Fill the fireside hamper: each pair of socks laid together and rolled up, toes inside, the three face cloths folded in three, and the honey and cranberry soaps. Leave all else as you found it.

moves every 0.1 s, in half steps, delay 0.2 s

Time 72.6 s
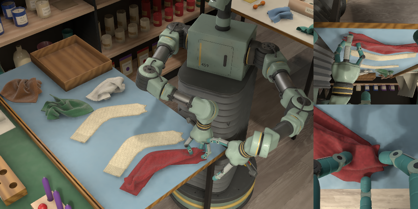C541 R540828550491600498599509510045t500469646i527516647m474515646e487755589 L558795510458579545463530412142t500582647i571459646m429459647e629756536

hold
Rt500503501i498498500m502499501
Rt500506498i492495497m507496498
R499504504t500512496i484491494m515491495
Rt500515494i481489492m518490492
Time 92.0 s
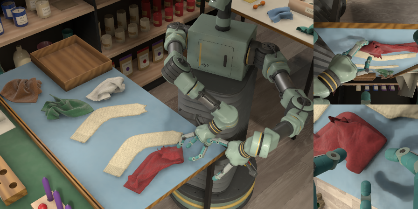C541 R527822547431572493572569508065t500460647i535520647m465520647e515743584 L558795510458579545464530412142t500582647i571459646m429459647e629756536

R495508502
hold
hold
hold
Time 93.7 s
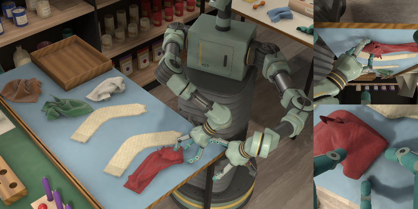C541 R524825547440580494579560509065t500460647i535520647m465520647e508745584 L558795510458579545464530412142t500582647i571459646m429459647e629756536

R497500503501500490500t500505499i494496499m506496499
R497500503501500492500t500509498i490494497m511494497
R495500502t500510497i488493496m512493496
Rt500509498i490494497m510494497
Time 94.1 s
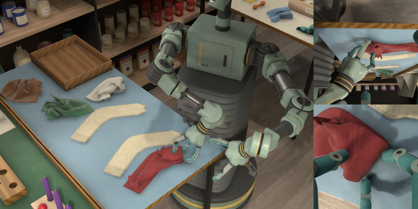C541 R522825547448586494585552509053t500465646i530517646m470517646e499746586 L558795510458579545463530412142t500582647i571459646m429459647e629756536

R495498502t500507499i493496498m507496498
Ri495497499m505497499
R495498502t500505500i496498500m504498500
Rt500504500i496498500m504498500
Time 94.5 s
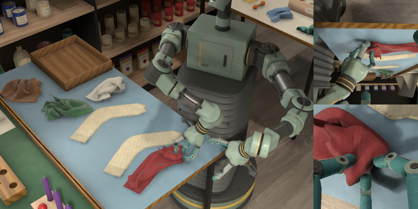C541 R522826547450586495586550510027t500476644i518510643m482510643e498746586 L558795510458579545464530412142t500582647i571459646m429459647e629756536

R495500502t500504499i496498499
Rt500504499i496497499m504497499
Rt500504499i496498499m504498499
hold
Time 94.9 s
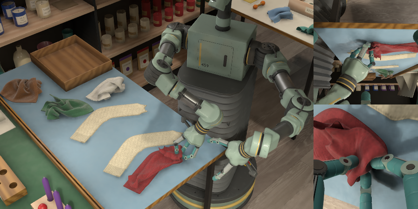C541 R521826547450586495586550509019t500480644i514508643m486508643e497746586 L558795510458579545464530412142t500582647i571459646m429459647e629756536

Rt500503500i497498500m503499500
Rt500501501i500499501m500500501
Rt500499501i501500501m498501501
Rt500499501i502501501m498501501
Rt500499501i502501502m497501502
Rt500499501i503501502m497501502
Rt500499501
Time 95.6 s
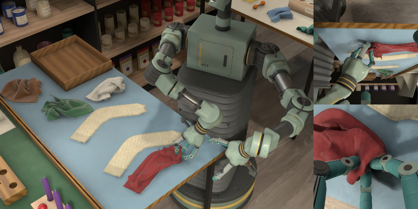C541 R521826547450586495586550509016t500482645i513508644m487508644e497746586 L558795510458579545463530412142t500582647i571459646m429459647e629756536

Ri501501501
Rm499501501
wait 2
Rt500504499i496497498m504498498
Rt500507498i492495496m509495496
Rt500508497i491494495m510494495
hold
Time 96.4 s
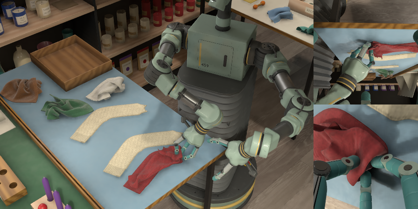C541 R521826547450586495586550509017t500483645i514508645m486508645e497746586 L558795510458579545463530412142t500582647i571459646m429459647e629756536

Rt500505498i494497498m505497498
Ri495497498
R497492501501500492500
R496484501503500480500t500503499i497498499m503498499
R493478502504500470500t500501500i499499500m501499500
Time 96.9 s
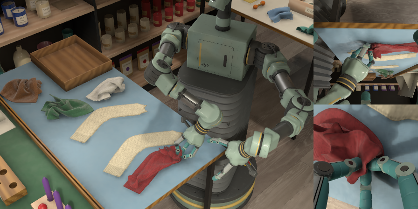C541 R521826547450586495586550509007t500487644i509506644m491505643e497746586 L558795510458579545463530412142t500582647i571459646m429459647e629756536

R490476503503500467500t500500501i500500501m499500501e434516520
R493476502503500467500i501500501m499501501e438516521
R493476502503500467500m499501501
R495478502504500465500m499501501
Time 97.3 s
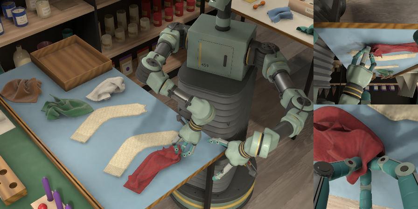C541 R520823547466594496593534510009t500486645i510506645m490506644e488746589 L557795510458579545464530412142t500582647i571459646m429459647e629756536

R493480502504500465500t500500501i501500500
R491482501504502463500
R489484501504502463500m499500500
R489484502504500463500
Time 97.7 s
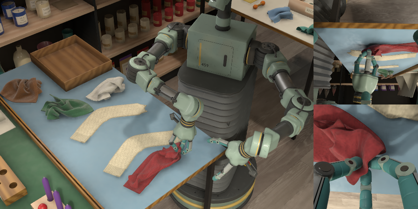C541 R520820546487599499598514511011t500486646i511507645m489507646e477749593 L558795510458579545463530412142t500582647i571459646m429459647e629756536

R490484503504500465500
R490484503504500465500i500500501
R491484501504500465500
R491486501504500465500
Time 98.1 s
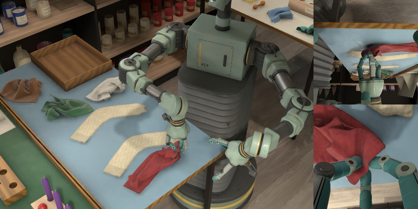C541 R519817546509600501599491510012t500486647i512507645m488507646e468754599 L557795510458579545464530412142t500582647i571459646m429459647e629756536

R491486501502500465500
R489488502504500465500
R487490502504500465500
R487492502503500467500
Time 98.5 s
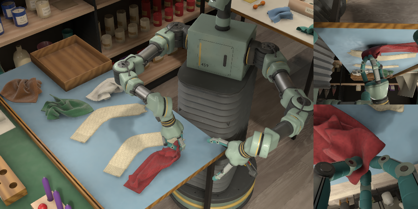C541 R518815546531595503595469510012t500486647i512507647m488507646e462759603 L558795510458579545463530412142t500582647i571459646m429459647e629756536

R487494502503500467500
R487494502503500467500
R487496502503500467500
R489496502502500469500
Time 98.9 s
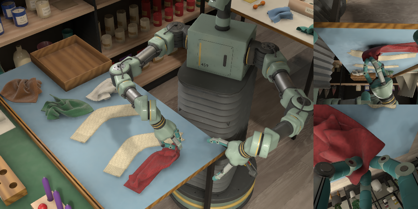C541 R516814546550587505586450509012t500486647i512507647m488507646e458765607 L558795510458579545464530412142t500582647i571459646m429459647e629756536

R489494502502500469500
R487494502505500468500
R487494502505500468500
R489496502505500468500
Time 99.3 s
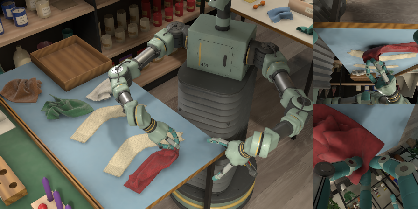C541 R514813546566575507574434508012t500486647i512507647m488507646e456771610 L558795510458579545464530412142t500582647i571459646m429459647e630756536

R489496501502500469500
R493496502502500475500
hold
hold
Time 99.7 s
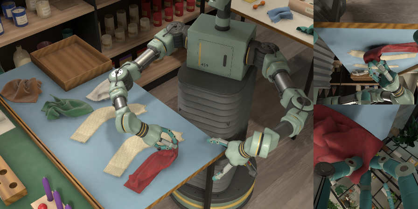C541 R512812546579560508560420506012t500486647i512507647m488507646e456776611 L557795510458579545464530412142t500582647i571459646m429459647e630756536

hold
hold
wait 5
Re512520496
R501498504e518538496
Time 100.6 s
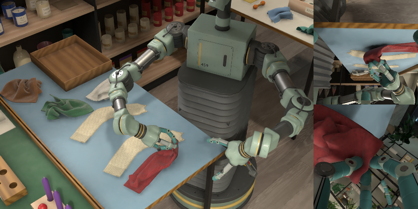C541 R512812546581557509557418506012t500486647i512507647m488507646e457777611 L558795510458579545464530412142t500582647i571459646m429459647e630756536

Re523546495
Re523540493
Re526536492
Re529536491
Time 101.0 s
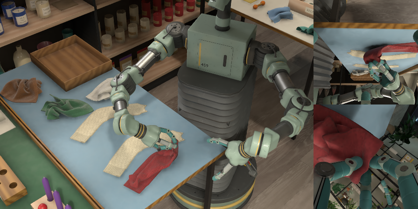C541 R512812546581557509557418506012t500486647i512507647m488507646e458782611 L557795510458579545464530412142t500582647i571459646m429459647e630756536

Re531534490
Re531532490
R501498503e531528490
R501498503e527520488
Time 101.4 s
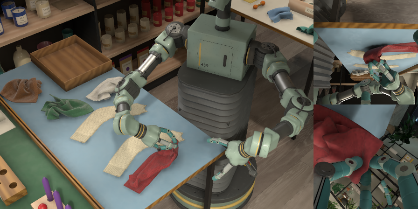C541 R512812546581557509557418506012t500486647i512507647m488507646e462789611 L558795510458579545464530412142t500582647i571459646m429459647e629756536

R496498501500498500500e519504488
R491498501501496498500
R487500502501494498500
R487500502499494497500
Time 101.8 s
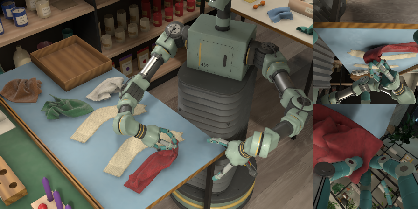C541 R512812546582557509557418506012t500486647i512507647m488507646e467794609 L558795510458579545463530412142t500582647i571459646m429459647e629756536

R487500502
R487500500499496497500
R487500500501496498500
R487500500501494498500
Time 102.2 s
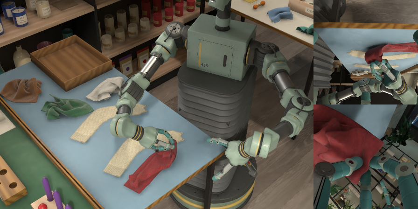C541 R510812545582556512555417508012t500486647i512507647m488507646e467792608 L557795510458579545464530412142t500582647i571459646m429459647e629756536

R487500502501494498500
R487500502501494498500
R487498502499496497500
R489500502499496497500
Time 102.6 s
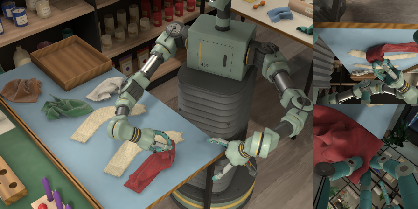C541 R507813545582555515554416510012t500486647i512507647m488507646e467788606 L558795510458579545464530412142t500582647i571459646m429459647e629756536

R487500502499496497500
R489500501500494500500
R489502501499494504500
R492504499498494506500
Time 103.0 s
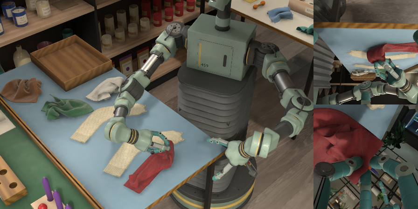C541 R505813544583553517552416511012t500486647i512507647m488507646e467785605 L557795510458579545464530412142t500582647i571459646m429459647e630756536

R489504501497494508500
R491502501497492508500
R491504501497492508500
R493504502497492508500
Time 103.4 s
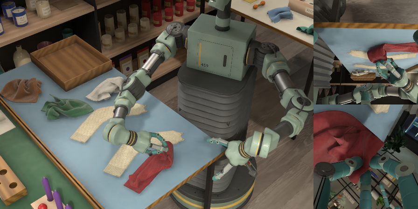C541 R502815543580556520555417514012t500486647i512507647m488507646e469781602 L558795510458579545464530412142t500582647i571459646m429459647e630756536

R491504501497494508500
R494506504500492506500
R498510506502492505500
R498508506501492504500e573464455
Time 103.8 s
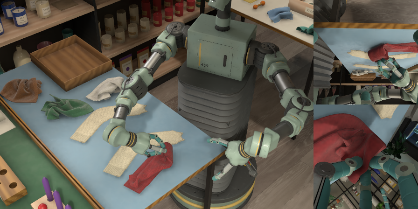C541 R500816543576560523558420518012t500486647i512507647m488507646e472776599 L558795510458579545464530412142t500582647i571459646m429459647e630756536

R494500504496494507500e576466458
R489492502492496510500e565472472
R488494504492496512500e535486485
R490500505494496513500e500496500
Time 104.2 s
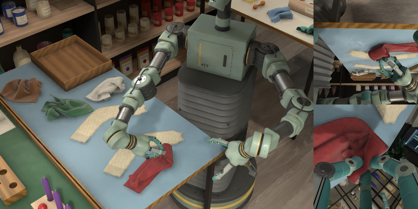C541 R499818542573563526559422521012t500486647i512507647m488507646e483770592 L558795510458579545464530412142t500582647i571459646m429459647e630756536

R492504504494494513500e471500511
R494504504495496513500e456500517
R496506507496496511500
R496506507496496511500
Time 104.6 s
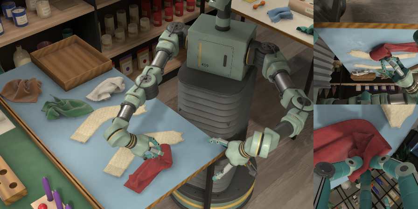C541 R497818540567569526564428526012t500486647i512507647m488507646e486768590 L558795510458579545463530412142t500582647i571459646m429459647e630756536

R496506507497496509500
hold
hold
hold
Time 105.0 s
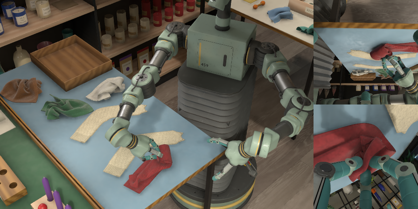C541 R496820540562574526568432529012t500486647i512507647m488507646e482767591 L557795510458579545463530412142t500582647i571459646m429459647e630756536

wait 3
R501498511499500502500t500499500i501500500m499500501
R500498513499498504500t500495500i504502500m496503501e483504507
R499498515t500492500i507504500m492505501
R499494515498500506500t500497500i503502500m496502500
